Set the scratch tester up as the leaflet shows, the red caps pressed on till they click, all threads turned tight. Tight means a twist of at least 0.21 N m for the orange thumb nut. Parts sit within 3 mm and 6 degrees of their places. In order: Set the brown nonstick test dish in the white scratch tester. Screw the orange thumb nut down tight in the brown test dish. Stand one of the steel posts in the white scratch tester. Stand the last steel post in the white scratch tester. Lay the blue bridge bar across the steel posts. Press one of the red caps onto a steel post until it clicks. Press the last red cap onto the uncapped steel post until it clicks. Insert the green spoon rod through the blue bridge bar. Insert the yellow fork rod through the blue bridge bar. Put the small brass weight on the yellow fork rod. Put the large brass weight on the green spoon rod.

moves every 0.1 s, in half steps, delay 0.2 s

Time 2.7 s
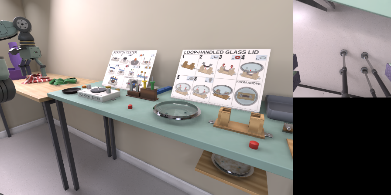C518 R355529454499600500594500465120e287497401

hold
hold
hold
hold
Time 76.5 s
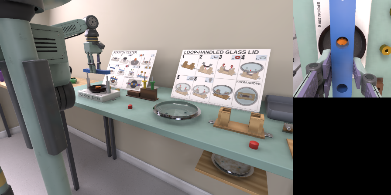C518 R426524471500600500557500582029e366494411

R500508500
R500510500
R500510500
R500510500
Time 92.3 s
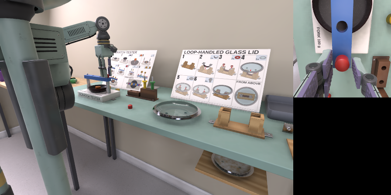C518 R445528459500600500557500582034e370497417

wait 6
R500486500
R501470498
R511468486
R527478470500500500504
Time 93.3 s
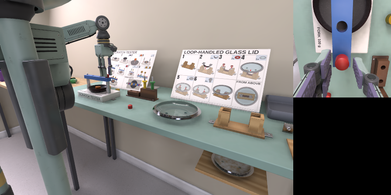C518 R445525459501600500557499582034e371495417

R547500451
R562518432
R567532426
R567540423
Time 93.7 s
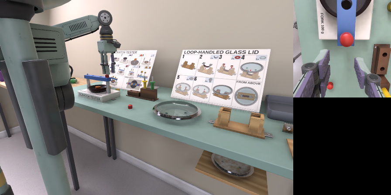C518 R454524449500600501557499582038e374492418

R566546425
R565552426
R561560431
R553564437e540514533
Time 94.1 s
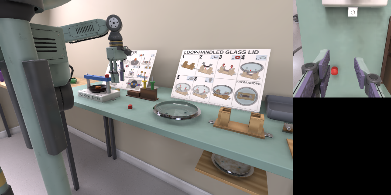C518 R469534433500600501557499582038e381490422

R544564448e539536541
R533560462e532534534
R519546479e519520518
R509530489
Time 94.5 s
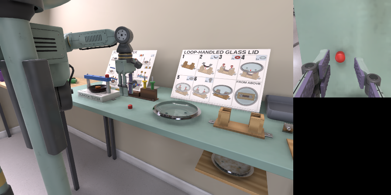C518 R478547421500600501557499582038e389495430

R504516495
hold
hold
hold
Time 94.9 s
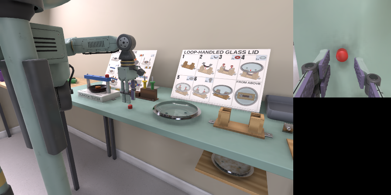C518 R479551420501600500557499582038e390496431

R499508502
R499518502
R500526500
R500530500
R500526500
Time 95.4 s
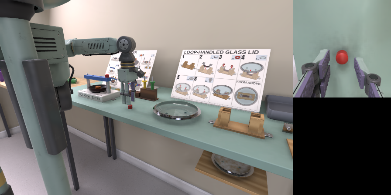C518 R479555420501600500557499582038e389498431

R500516500500500500471
R500508500
R500504500
R500502500
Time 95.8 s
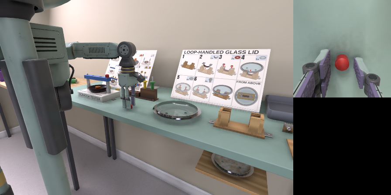C518 R479559420500600500557500582030e389500432

hold
hold
R499484502
R493464505
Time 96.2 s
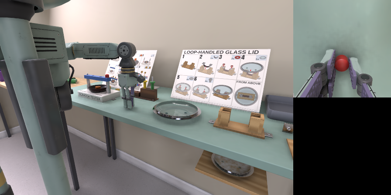C518 R479559420501600500557500582020e389500432

R478438518
R460420534
R446416544
R440420552
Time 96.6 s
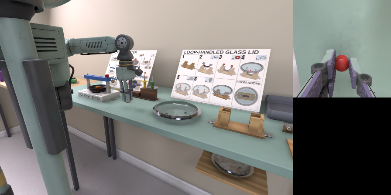C518 R475547424501600500557499582019e384497428

R435426558
R427432562
R424440565e462496467
R423446567e464474456
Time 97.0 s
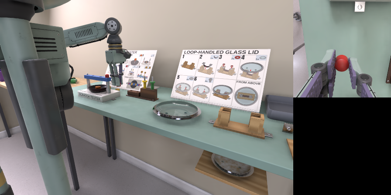C518 R461531436501600500557499582019e375496421

R422454568e470474458
R419460571e477484468
R418468576e481478467
R417474577e486480473
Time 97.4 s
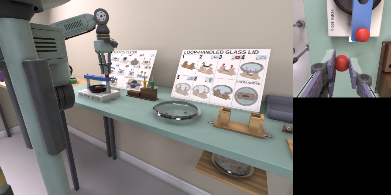C518 R444520450501600500557500582019e368492413

R416480579e490496487
R418488580e496508499
R419492581
R419496578e504494501
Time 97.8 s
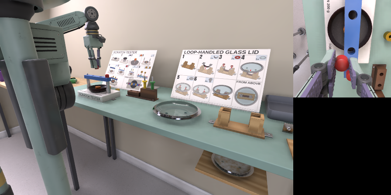C518 R426516467501600499557500582019e366491410

R427502572e507484498
R438506561e507488501
R459514541
R480518522
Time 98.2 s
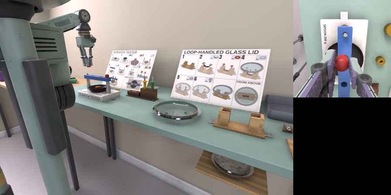C518 R411515481501600499557500582019e368489410

R491514511
hold
hold
hold
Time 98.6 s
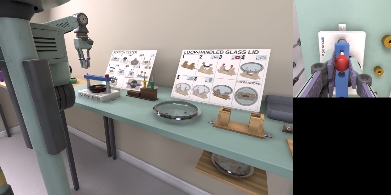C518 R408518484500600500557500582019e367491411

R500502500
R500504500
R500508500
R500510500
R500512500
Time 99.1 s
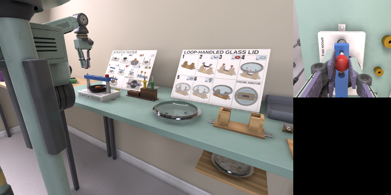C518 R408519484500600500557500582019e367491411

R500512500
R500510500
R500510500
R500512500
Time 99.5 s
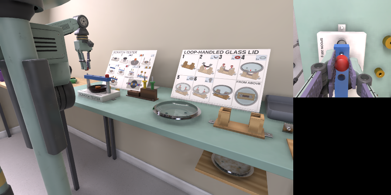C518 R408521484500600500557500582019e366492411

R499512502
R499512502
R500510500
R500510500
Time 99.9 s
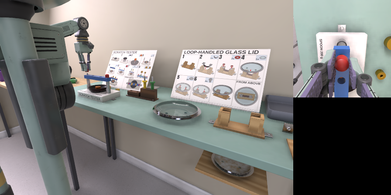C518 R408523485500600500557500582019e366493411

R500510500
R500512500
R500512500
R500512500
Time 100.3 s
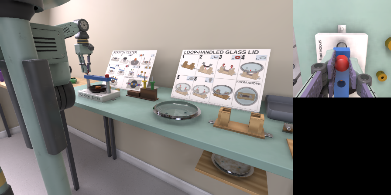C518 R408526485500600500557500582019e365495411

R500510500
R500510500
R500514500
R500518500500500500500
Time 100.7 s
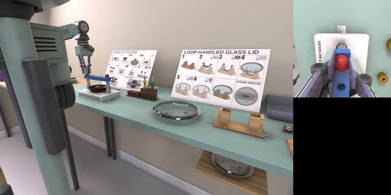C518 R408527485500600500557500582019e364495411

R500522500
R500526500
R499530502
R500502503500500500500
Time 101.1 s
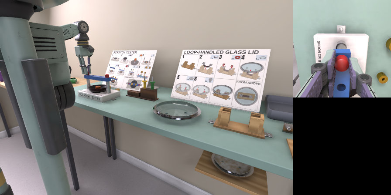C518 R408528484501600502557498582019e364496410

R500502503497500500500
hold
hold
hold
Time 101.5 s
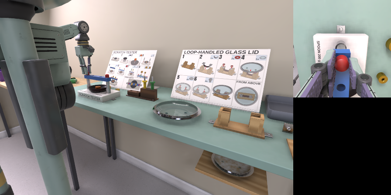C518 R408528485500600501557499582019e364496411

hold
R500502500500500500514
R498502499
hold
R500500500499500502500
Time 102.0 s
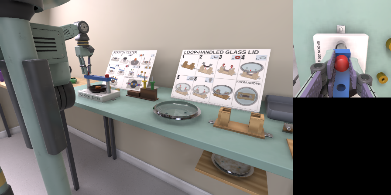C518 R408528485501600501557499582026e364496410

hold
hold
hold
R500484500
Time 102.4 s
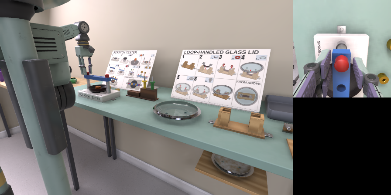C518 R408528485500600500557500582034e364496411

R503470500
R521464494
R543468485500500500510
R571478475
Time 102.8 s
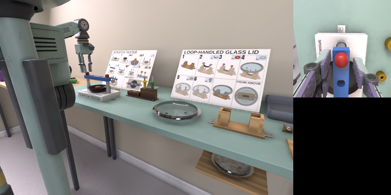C518 R409523484500600501557500582034e366493411

R592486469
R604492466
R602496466
R604498466
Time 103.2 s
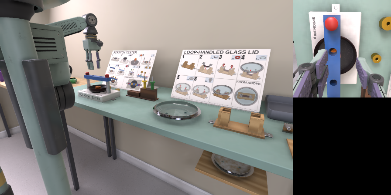C518 R427519478500600501557499582044e371489414

R604500466
R602502466
R604502463
R603500465
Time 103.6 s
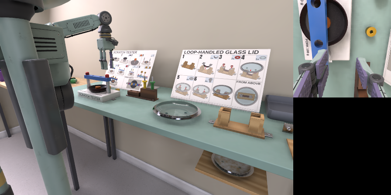C518 R450519471499600501557500582044e381486420

R604500466e561482526
R603502468
R602502466e568508537
R602504466e574516539
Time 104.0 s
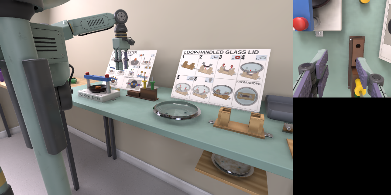C518 R472519464499600501557500583044e394482426

R602506466e575504527
R603508465498502499500e580494518
R599510467
R583518474
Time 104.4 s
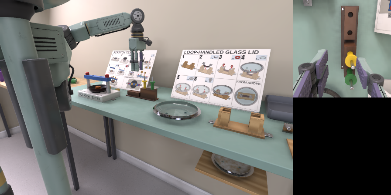C518 R494521456500600500557500582044e411483432

R562526481
R532544490
R510560498
R499560502
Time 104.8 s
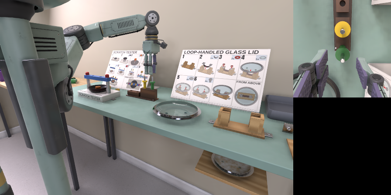C518 R508527452500600500557500582044e421485435

R499548502
R498534499
R500524500
R500512500
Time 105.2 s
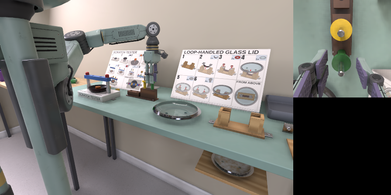C518 R508537452500600500557500582044e420490437

R500504500
hold
hold
R500500500500500500475
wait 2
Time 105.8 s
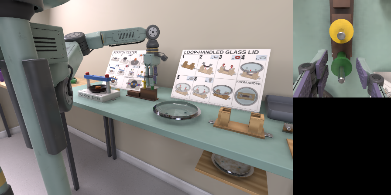C518 R508539452500600500557500582044e419490437

hold
hold
hold
hold
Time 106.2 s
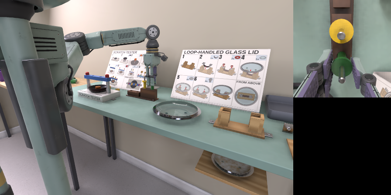C518 R508539452500600500557500582028e419490437

hold
hold
hold
R500484500
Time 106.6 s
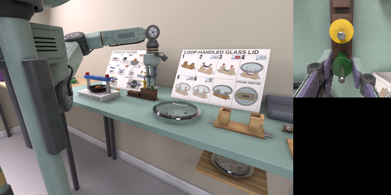C518 R508539452500600500557500582027e419490437

R500464500
R500442500
R498430499
R493426497
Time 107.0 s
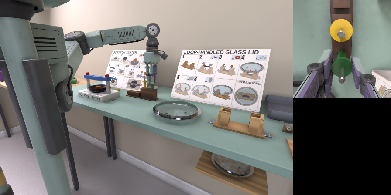C518 R508534452500600500557500582027e420487436

R481426495
R451432494
R424440495
R404456507
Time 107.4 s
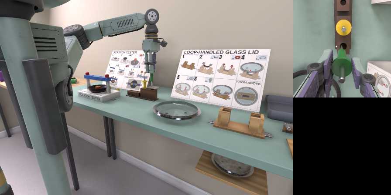C518 R505518451500600500557499582027e418481432

R397468522
R397480532
R396484537
R395488538
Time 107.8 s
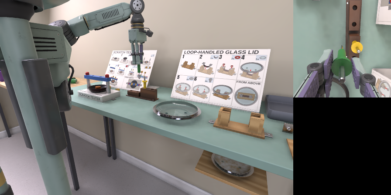C518 R485509454501600501557499582027e401481428

R395488541
R394490543e440508472
R395490541e445510473
R399490539e450512475
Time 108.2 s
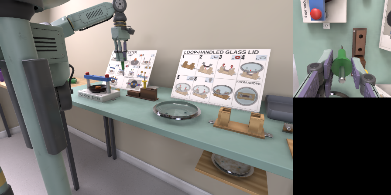C518 R462506462501600500557500582027e387483423

R396492540e455514476
R393496537e455506469
R398498534e461498466
R408500528502498501500e465498470
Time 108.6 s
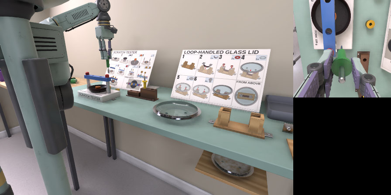C518 R440505470501600500557500582027e377486417

R423506525e473502476
R451514517
R475516508
R492510504
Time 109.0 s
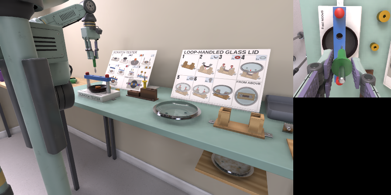C518 R421505476501600500556499583027e371486412

R497504500
hold
hold
R500506500
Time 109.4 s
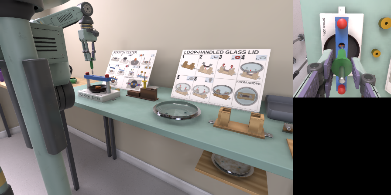C518 R419507477500600500557500582027e370487412

R500512500
R500520500
R500526500
R500534500
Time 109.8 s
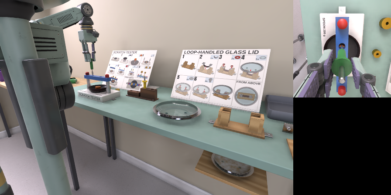C518 R419509477500600500557500582027e370488412

R500538500
R500532500
R500524500
R500524500
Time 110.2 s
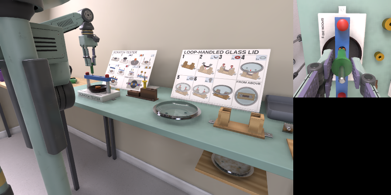C518 R419517477500600500557500582027e367492412

R500532500e491504492
R500538500e491492485
R500540500e490498487
R500530500e491508495
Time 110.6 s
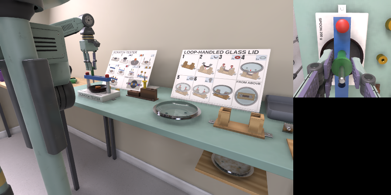C518 R419523477500600500557500582027e365493410

R500520500e494508498
R500510500
hold
hold
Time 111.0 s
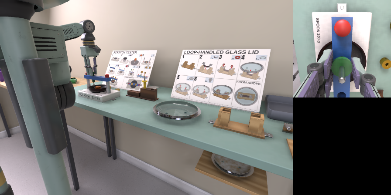C518 R419529477500600500557500582027e364494409

R500500500500500500515
hold
hold
hold
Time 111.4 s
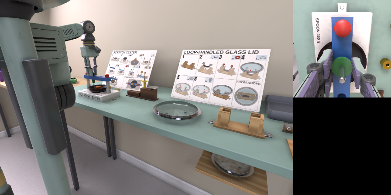C518 R419529477500600500557500582033e364494409

hold
hold
hold
hold
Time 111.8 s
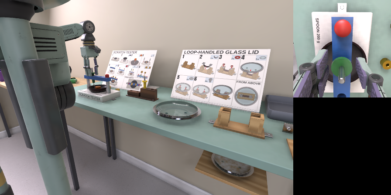C518 R419529477500600500557500582042e364494409

hold
R500484500
R500466500
R500446500
R503436500
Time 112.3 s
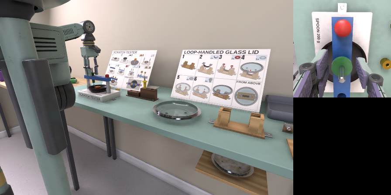C518 R419527477500600500557500582042e365492410

R521444496
R543464491
R572482484
R593494477
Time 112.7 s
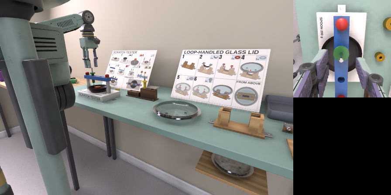C518 R422515476500600501557499582042e370487411

R603502475
R603506478
R604508476
R607510476
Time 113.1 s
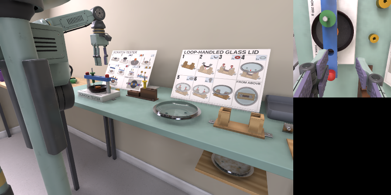C518 R441514472500600501557500582042e379484417

R606510477e557484528
R604510476e562500537
R605512474e564518544
R604516476
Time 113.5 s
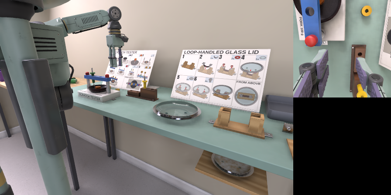C518 R464516467500600501556500583042e391481424

R603518478
R598520477
R583526480
R563534486
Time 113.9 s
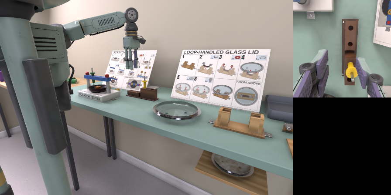C518 R486519462500600500557500582042e407483431

R533550494
R510562498
R499560502
R499546502
